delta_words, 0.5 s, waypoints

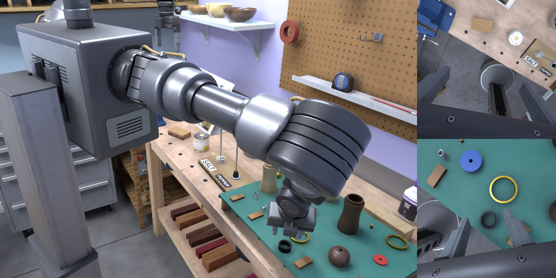R 214 605 643, 10 91 41, 98 0 -22, 52. L -170 257 1373, 0 100 0, 72 0 -69, 110. Base. Camera 725, 0 45 89, 100 -1 0

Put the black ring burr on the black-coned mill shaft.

R left 1 down 41 away 1 tipaway 0 L right 0 B500500500
